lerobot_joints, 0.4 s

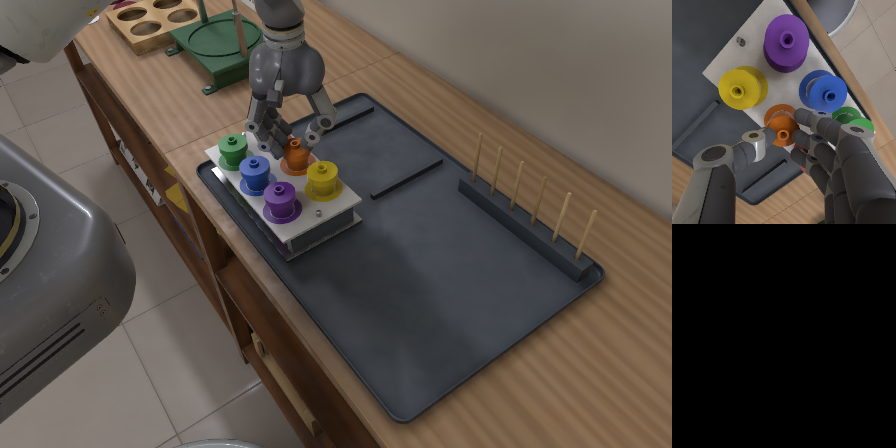R joints 23 63 48 106 -78 52 -72, 558 143 116, -2 4 -100, -49 87 4, 21, tips 0 -23 175, 30 21 178, 0 21 177, -30 21 178. Torso joints 936. Camera 51 -412 690, 50 47 -73, 63 -77 -6
{"j1.pos": 22.6, "j2.pos": 62.8, "j3.pos": 47.8, "j4.pos": 105.8, "j5.pos": -78.0, "j6.pos": 51.7, "j7.pos": -71.7, "grip.pos": 14, "thumb_x.pos": 0.0, "thumb_y.pos": -23.3, "thumb_z.pos": 175.0, "index_x.pos": 30.3, "index_y.pos": 21.1, "index_z.pos": 178.1, "middle_x.pos": 0.0, "middle_y.pos": 21.4, "middle_z.pos": 176.7, "ring_x.pos": -30.3, "ring_y.pos": 21.0, "ring_z.pos": 177.9, "t1.pos": 936.4}

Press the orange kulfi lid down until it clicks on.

{"j1.pos": 24.0, "j2.pos": 59.1, "j3.pos": 50.2, "j4.pos": 112.1, "j5.pos": -78.2, "j6.pos": 51.4, "j7.pos": -67.4, "grip.pos": 11, "thumb_x.pos": 0.0, "thumb_y.pos": -24.5, "thumb_z.pos": 175.7, "index_x.pos": 30.3, "index_y.pos": 21.2, "index_z.pos": 178.0, "middle_x.pos": 0.0, "middle_y.pos": 21.5, "middle_z.pos": 178.1, "ring_x.pos": -30.3, "ring_y.pos": 21.8, "ring_z.pos": 177.8, "t1.pos": 935.7}
